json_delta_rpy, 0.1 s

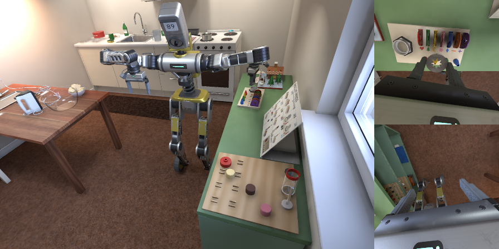R 372 -155 306, 0 0 -100, 0 -100 0, 110. L -147 458 156, 0 0 -100, 97 -24 -1, 50. Base. Camera 1296 514 831, -74 -32 -59, -32 94 -10

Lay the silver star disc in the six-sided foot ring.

{"left": {"grip": 0.44}, "base": {"forward": -8.9, "left": 0.0, "turn_left": 0.0}}
